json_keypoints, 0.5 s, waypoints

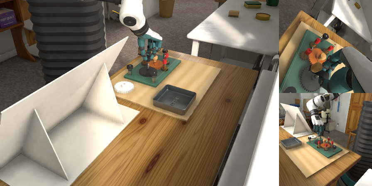R 369 -483 95, 1 -3 -100, 69 72 -2, 7, tips 15 36 123, 23 57 125, 6 60 124, -9 40 59, -21 40 54. Base. Camera 305 -1421 550, 3 83 -56, 100 -3 1
{"arm": {"points": [368.0, -479.6, 214.9, 359.7, -493.2, 95.2, 378.3, -473.6, 94.8], "thumb": [15.3, 36.5, 123.4], "index": [23.3, 56.7, 124.9], "middle": [5.7, 60.3, 124.4], "ring": [-9.5, 40.1, 59.4], "little": [-21.2, 39.7, 53.8]}, "base": [0.0, 0.0, 0.000]}

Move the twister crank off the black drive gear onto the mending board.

{"arm": {"points": [355.3, -511.8, 217.0, 350.8, -537.8, 99.5, 368.5, -528.5, 98.5], "thumb": [17.3, 53.8, 116.8], "index": [21.7, 48.1, 121.5], "middle": [5.7, 52.5, 120.9], "ring": [-10.0, 41.5, 56.7], "little": [-21.1, 40.6, 52.2]}, "base": [0.1, 0.1, 0.000]}
